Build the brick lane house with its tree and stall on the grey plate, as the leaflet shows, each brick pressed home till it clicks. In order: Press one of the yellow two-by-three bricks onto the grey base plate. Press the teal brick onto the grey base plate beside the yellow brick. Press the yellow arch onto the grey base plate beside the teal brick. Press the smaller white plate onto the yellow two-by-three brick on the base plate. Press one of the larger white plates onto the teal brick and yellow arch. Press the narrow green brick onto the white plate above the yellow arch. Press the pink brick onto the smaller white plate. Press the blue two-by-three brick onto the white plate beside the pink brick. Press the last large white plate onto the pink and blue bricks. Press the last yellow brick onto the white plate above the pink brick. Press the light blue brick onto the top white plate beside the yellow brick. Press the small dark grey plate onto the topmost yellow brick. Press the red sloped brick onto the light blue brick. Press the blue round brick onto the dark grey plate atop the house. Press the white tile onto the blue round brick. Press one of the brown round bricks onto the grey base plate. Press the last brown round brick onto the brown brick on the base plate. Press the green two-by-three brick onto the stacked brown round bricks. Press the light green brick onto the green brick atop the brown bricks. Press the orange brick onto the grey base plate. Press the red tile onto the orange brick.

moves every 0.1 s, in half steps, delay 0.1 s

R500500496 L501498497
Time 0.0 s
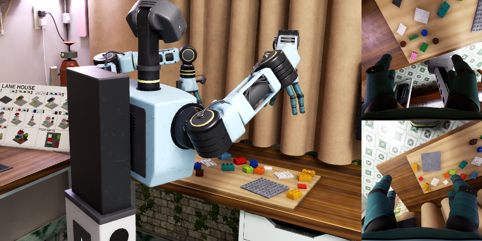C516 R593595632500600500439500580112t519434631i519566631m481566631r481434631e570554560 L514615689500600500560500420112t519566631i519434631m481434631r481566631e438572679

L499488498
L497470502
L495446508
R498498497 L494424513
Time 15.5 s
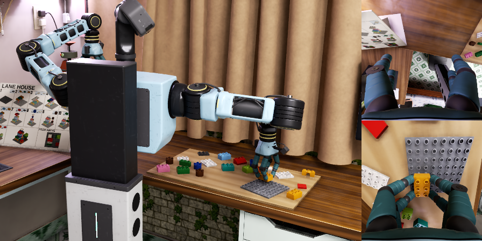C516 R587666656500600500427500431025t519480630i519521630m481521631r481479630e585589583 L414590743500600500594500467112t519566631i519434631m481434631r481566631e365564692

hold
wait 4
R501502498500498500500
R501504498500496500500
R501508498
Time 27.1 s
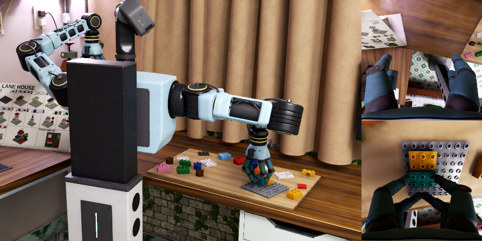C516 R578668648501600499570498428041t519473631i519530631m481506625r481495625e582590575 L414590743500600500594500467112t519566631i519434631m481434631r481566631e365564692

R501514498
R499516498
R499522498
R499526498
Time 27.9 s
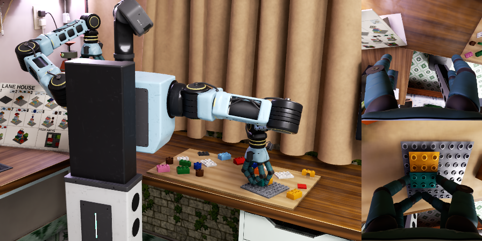C516 R578670648503600500570498428041t519475629i519531631m481506625r481495625e583590576 L413590743500600500594500467112t519566631i519434631m481434631r481566631e365564692

Ri500461485r500510494
hold
R502518494
R502506494
R502494494
R501482496
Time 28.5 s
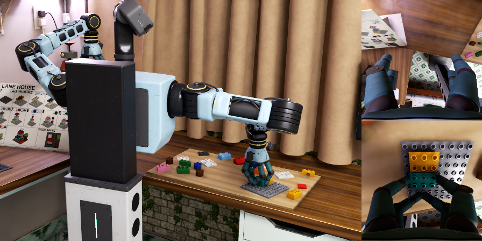C516 R578670648502600500569498428041t518474630i519531631m481506625r481495625e583590576 L414590743500600500594500467112t519566631i519434631m481434631r481566631e365564692

R501474496
R499472498
hold
hold
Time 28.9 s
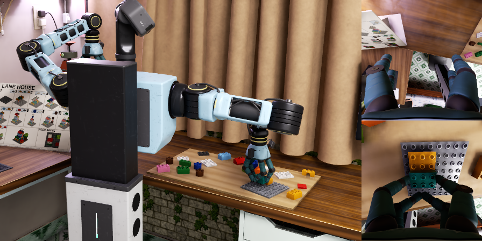C516 R578666648501600499570499428041t518474630i519531631m481506625r481495625e582590575 L414589743500600500594500467112t519566631i519434631m481434631r481566631e365564692

hold
Ri500462486r500509495
hold
hold
hold
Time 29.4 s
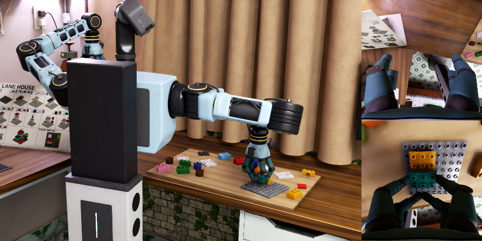C516 R578666648501600499570498428041t518474630i519531631m481506625r481495625e582590575 L414589743500600500594500467112t519566631i519434631m481434631r481566631e365564692

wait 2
R499502498
R497504497
hold
R496504499
R498506499
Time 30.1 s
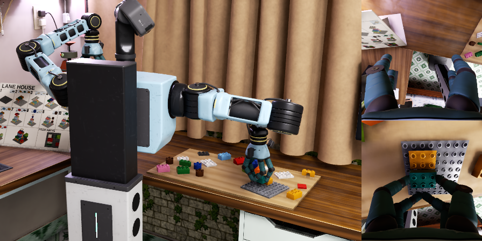C516 R578667648501600499570499428041t518474630i519531631m481506625r481495625e582590575 L414589743500600500594500467112t519566631i519434631m481434631r481566631e365564692

R500512500
R502514501
R502512501
R500510500
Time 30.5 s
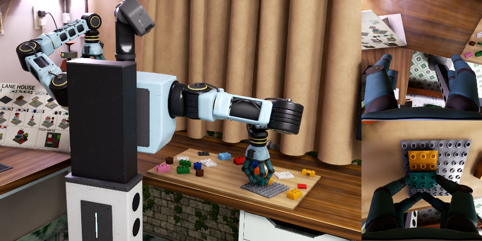C516 R578669648501600499570498428041t518474630i519531631m481506625r481495625e583590576 L414589743500600500594500467112t519566631i519434631m481434631r481566631e365564692

R500510500
R499514498
R499518498
R499524498
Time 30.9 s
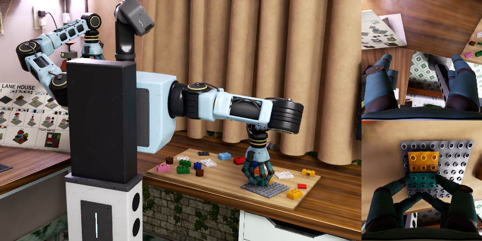C516 R578670648502600499570498428041t518474630i519531631m481506625r481495625e583590576 L414589743500600500594500467112t519566631i519434631m481434631r481566631e365564692

R499528498
R501528496
R501528496499500504500
hold
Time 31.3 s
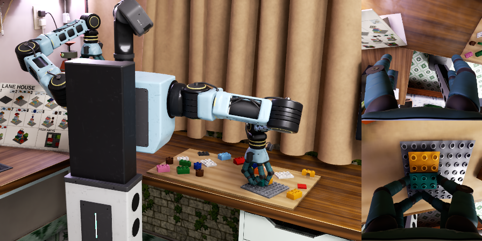C516 R578670648503600500570498428041t518475629i519532631m481506625r481495625e583589577 L413590743500600500594500467112t519566631i519434631m481434631r481566631e365564692

Ri500460485m500489494r500510494
hold
hold
R501510496e499508504
R501498496
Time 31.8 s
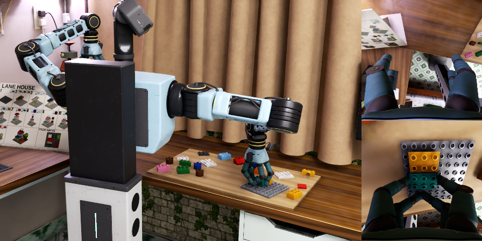C516 R578670648503600501570498428041t518475629i519532631m481506625r481495625e583590576 L413590743500600500594500467112t519566631i519434631m481434631r481566631e365564692

R501486496
R501476496497500503500
R501476498
hold
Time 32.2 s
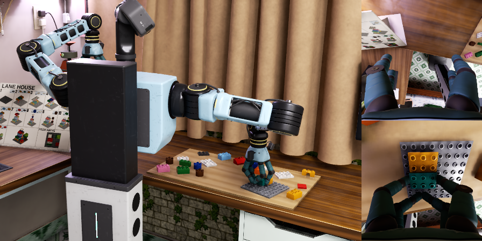C516 R578668648501600499570499428041t518474630i519531631m481506625r481495625e582591575 L414590743500600500594500467112t519566631i519434631m481434631r481566631e365564692

Ri500462486m500490495r500510495
hold
hold
hold
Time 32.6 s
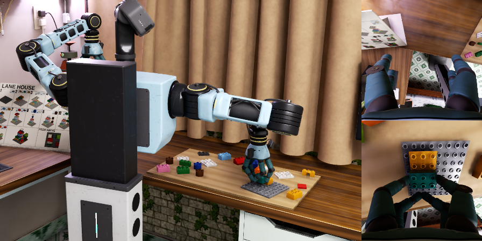C516 R578667648501600499570498428041t518474630i519531631m481506625r481495625e582590575 L414589743500600500594500467112t519566631i519434631m481434631r481566631e365564692

hold
Ri500463486m500491495r500509495
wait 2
R499502498502502499500
R497504497504502499500
R497502497
R497498497
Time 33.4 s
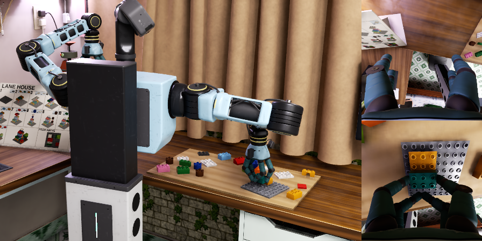C516 R578667648502600500569499428041t518474630i519531631m481506625r481495625e582591574 L414589743500600500594500467112t519566631i519434631m481434631r481566631e365564692

R499502498502500499500
R500508500
R502514501
R502514501
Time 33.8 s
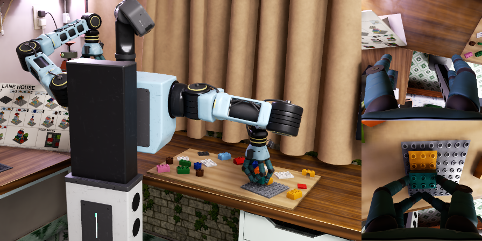C516 R578668648502600501569500428041t518474630i519531631m481506625r481495625e582591574 L414589743500600500594500467112t519566631i519434631m481434631r481566631e365564692

R501512498
R499510498
R499514498
R499516498
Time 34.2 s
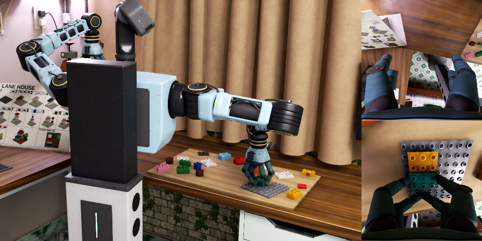C516 R578670648502600501569499428041t518474630i519531631m481506625r481495625e582590575 L414589743500600500594500467112t519566631i519434631m481434631r481566631e365564692

R499522498
R499526498
R501526498
R501526498
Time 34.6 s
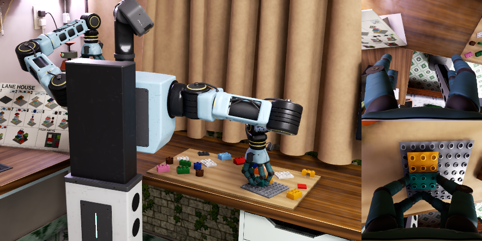C516 R578671648504600502569499428041t518475630i519532631m481506625r481495625e583590576 L413590743500600500594500467112t519566631i519434631m481434631r481566631e365564692

R501526496500500506500i500461486m500490495r500510495
hold
hold
hold
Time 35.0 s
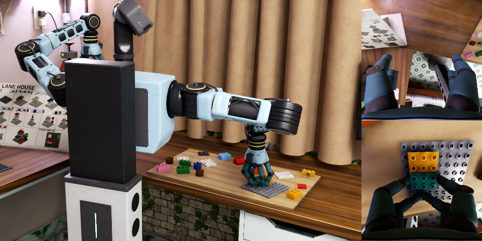C516 R578671648505600503569499428041t518475629i519532631m481506625r481495625e582590575 L413590743500600500594500467112t519566631i519434631m481434631r481566631e365564692

R501524496500500508500
R501524496503500511500
R501524496505500512500
R501524496505500512500
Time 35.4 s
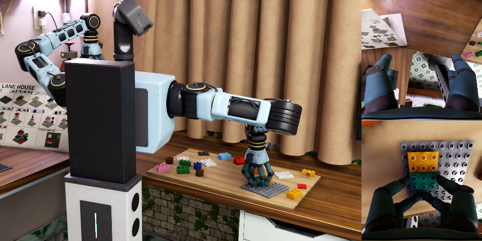C516 R578671648504600504569500428041t518475630i519532630m481506625r481495625e582590574 L413590743500600500594500467112t519566631i519434631m481434631r481566631e365564692

R501524498500500508500
R501524498494500505500
R500524500
hold
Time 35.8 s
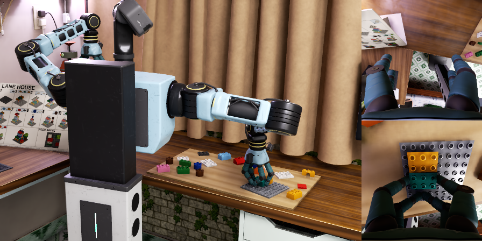C516 R578671648505600504569499427041t518475629i519532630m481506625r481495625e582590575 L413590743500600500594500467112t519566631i519434631m481434631r481566631e365564692

R501524498496500507500
hold
hold
hold
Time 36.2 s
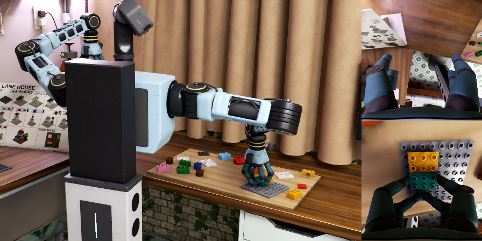C516 R578671648505600503569499427041t518475629i519532630m481506625r481495625e582590575 L413590743500600500594500467112t519566631i519434631m481434631r481566631e365564692

R501524498494500505500
R501524498491500501500
R501524498489500501500
R501524498489500501500
R503524497494500505500i500459485m500489494r500510494
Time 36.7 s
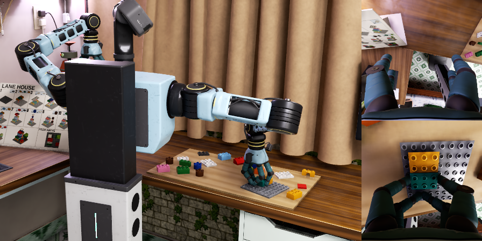C516 R578671649506600501569497428041t518476629i519533631m481506625r481495625e583590577 L413590743500600500594500467112t519566631i519434631m481434631r481566631e365564692

R504524495501500509500
R504524493507500512500
R504524495508500515500t501521493i500458484m500488493r500511493
R504524495508500515500
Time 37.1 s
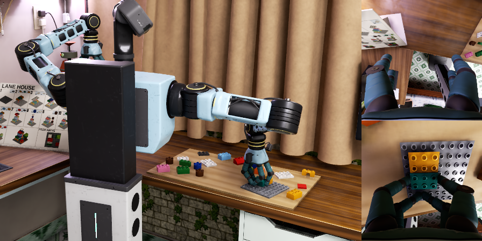C516 R578671648505600503569499428041t518475629i519532630m481506625r481495625e582590575 L413590743500600500594500467112t519566631i519434631m481434631r481566631e365564692

R501524496506500514500
R501526498500500508500
R500526500493500504500
R500524500491500503500
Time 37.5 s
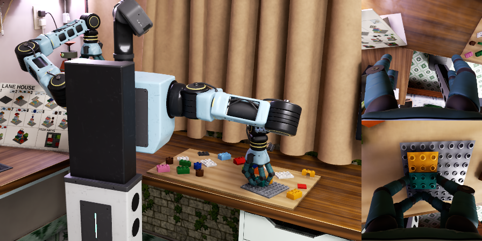C516 R578671648503600505569502428041t519474630i519531630m481506625r481495625e582590574 L413589742500600500594500467112t519566631i519434631m481434631r481566631e365564692

hold
R501524498
hold
hold
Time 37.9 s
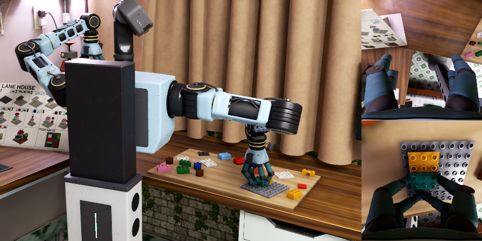C516 R578671648504600503569499428041t519475629i519532630m481506625r481495625e582590575 L413589742500600500594500467112t519566631i519434631m481434631r481566631e365564692

R501512496t500517495i500468491m500491495r500509495
R501502496496500505500t500506499i500489499m500497499r500503499
R501498496t500499500i500501500m500501500r500499500
R501494498t500497500i500503500m500503500r500497500
R501480498t500495500i500505500m500505500r500495500
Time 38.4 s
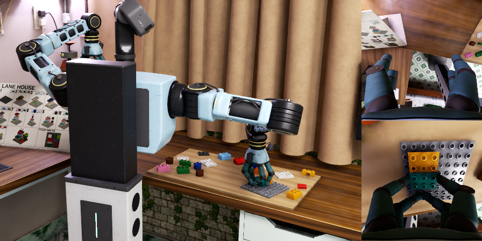C516 R578670648503600502570499428045t519473629i519534630m481508626r481493625e582590575 L414590743500600500594500467112t519566631i519434631m481434631r481566631e365564692

R499466498t500489501i500510500m500521504r500479504
R499460498i500508501m500523505r500477505
R499466498t500496501i500502500m500520504r500479504
R499478498i500495501m500512502r500487503
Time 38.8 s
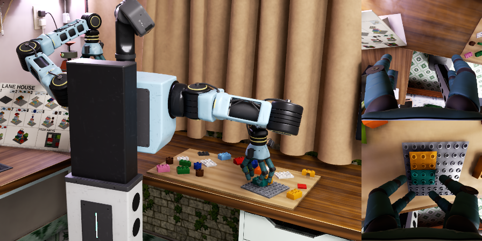C516 R578665648502600502569500428063t519463630i519542631m481528630r481472630e582590573 L414589743500600500594500467112t519566631i519434631m481434631r481566631e365564692

Ri500493500m500507501r500493501
Rr500496501
hold
Ri500499500
Rr500499500
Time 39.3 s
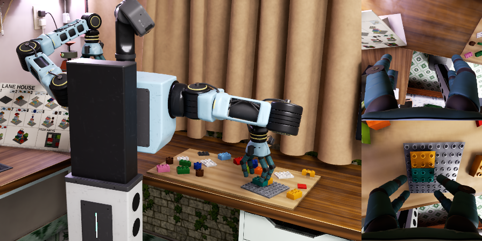C516 R578664648502600501569500428055t519464631i519536631m481535631r481465631e581590573 L414589743500600500594500467112t519566631i519434631m481434631r481566631e365564692

Rt500505500i500495500m500495500r500505500
R501500498499500502500
R501500496497498503500t500505500i500495500m500495500r500505500
Rt500505500i500495500m500495500r500505500
Ri500495500m500495500r500505500
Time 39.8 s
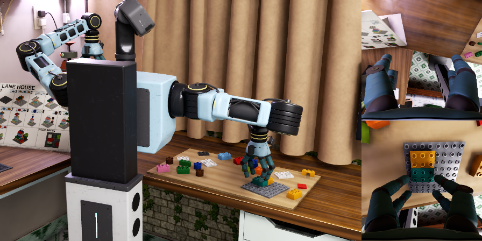C516 R578664648501600500570500428044t519470631i519530631m481530631r481470631e582590573 L414589743500600500594500467112t519566631i519434631m481434631r481566631e365564692

R501500498499498502500t500504500i500495500m500495500r500505500
Rt500504500i500495500m500495500r500506500
Rt500504500i500495500m500495500r500506500
Rt500504500i500495500m500495500r500506500
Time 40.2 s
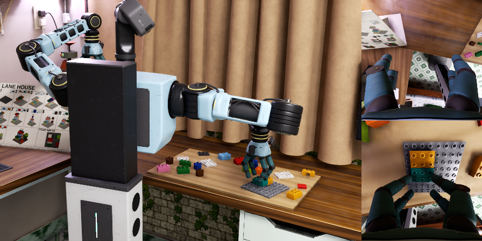C516 R578664648500600500570500429032t519476631i519524631m481523631r481478631e582590574 L414589743500600500594500467112t519566631i519434631m481434631r481566631e365564692

Rt500504500i500495500m500495500r500506500
Rt500504500i500496500m500495500r500506500
Rt500504500i500495500m500495500r500506500
Rt500504500i500496500m500495500r500506500
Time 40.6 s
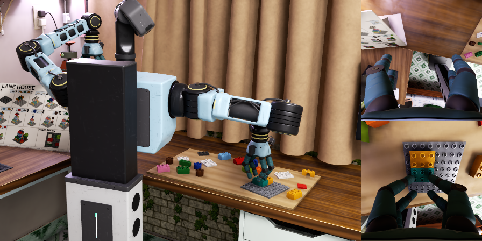C516 R578664648500600500570500429022t519481631i519519631m481518631r481484631e582590574 L414589743500600500594500467112t519566631i519434631m481434631r481566631e365564692

Rt500504500i500496500m500495500r500506500
Rt500504500i500496500m500495500r500505500
Rt500504500i500496500m500495500
Rt500504500i500496500m500495500
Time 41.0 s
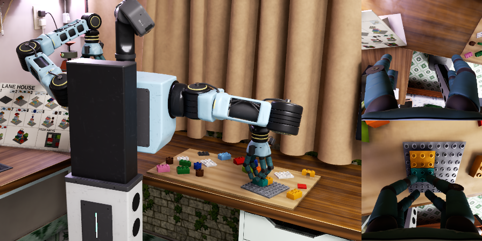C516 R578664648500600500570500429014t519485631i519515631m481513631r481489631e582590574 L414589743500600500594500467112t519566631i519434631m481434631r481566631e365564692

Rt500504500i500496500m500497500
Rt500504500i500496500
Rt500504499i500493498m500493497r500508497
Rt500502500i500498500m500499500r500501500
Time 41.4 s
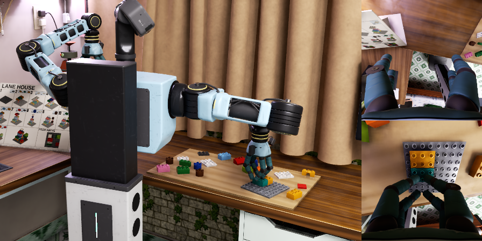C516 R578664648500600500570500429004t519490630i519510631m481509631r481491631e582590574 L414589743500600500594500467112t519566631i519434631m481434631r481566631e365564692

Rt500504498i500493497m500492497r500507497
Rt500498501i500502501m500502501r500498501
Rt500499501i500502501r500498501
hold
R499500498
R499504498r500499500
R499508498
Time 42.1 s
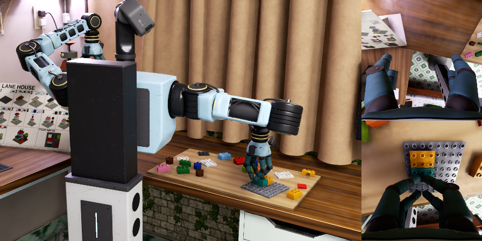C516 R578664648500600500570500429003t519490631i519509631m481509631r481491631e582590574 L414590743500600500594500467112t519566631i519434631m481434631r481566631e365564692

R499514498
R499518498
R498522499
R499524498
